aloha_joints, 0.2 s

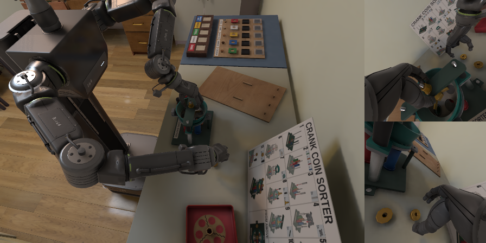R joints 82 42 -104 68 119 -39 -45, 620 -212 866, 0 1 -100, 58 82 1, 57, tips 12 4 104, 19 74 105, 5 74 105, -9 33 55, -18 33 50. L joints 107 8 -115 103 60 -71 105, 512 -51 973, 5 1 -100, -100 1 -5, 32, tips 12 -15 105, 21 -60 105, 6 -60 106, -8 -36 47, -18 -35 43. Torso joints 721. Base. Camera 629 -543 1556, -19 57 -80, 98 19 -10
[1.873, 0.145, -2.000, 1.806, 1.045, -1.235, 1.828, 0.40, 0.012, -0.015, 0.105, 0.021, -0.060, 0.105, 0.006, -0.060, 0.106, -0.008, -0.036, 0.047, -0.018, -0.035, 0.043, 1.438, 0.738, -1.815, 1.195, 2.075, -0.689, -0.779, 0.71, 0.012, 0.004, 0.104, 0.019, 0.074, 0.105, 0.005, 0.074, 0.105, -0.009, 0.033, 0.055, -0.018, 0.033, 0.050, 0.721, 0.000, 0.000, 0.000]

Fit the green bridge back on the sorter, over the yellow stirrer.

[1.875, 0.148, -1.999, 1.808, 1.047, -1.235, 1.825, 0.43, 0.012, -0.015, 0.105, 0.021, -0.062, 0.105, 0.006, -0.062, 0.106, -0.008, -0.035, 0.047, -0.018, -0.034, 0.043, 1.439, 0.738, -1.815, 1.195, 2.075, -0.689, -0.779, 0.71, 0.012, 0.004, 0.104, 0.019, 0.074, 0.105, 0.005, 0.075, 0.105, -0.009, 0.033, 0.055, -0.018, 0.033, 0.049, 0.721, 0.000, 0.000, 0.000]
